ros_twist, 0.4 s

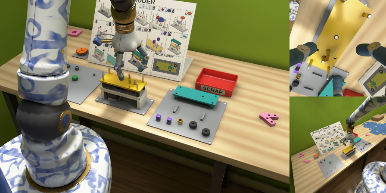R 470 -33 126, 2 -1 -100, 99 -13 2, 68, tips 0 -45 145, 35 20 143, -35 20 143. Base. Camera -343 -363 694, 75 25 -62, 31 -95 -1

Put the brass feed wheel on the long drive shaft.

twist: {linear: {x: -0.059, y: -0.157, z: 0.061}, angular: {x: 0.01, y: 0.01, z: 0.14}}
gripper: {position: 0.037}
thumb: {thumb_x: 0.000, thumb_y: 0.032, thumb_z: -0.026}
index: {index_x: -0.026, index_y: -0.014, index_z: -0.016}
middle: {middle_x: 0.026, middle_y: -0.014, middle_z: -0.016}
cmd_vel: {linear: {x: 0.000, y: 0.000}, angular: {z: 0.000}}
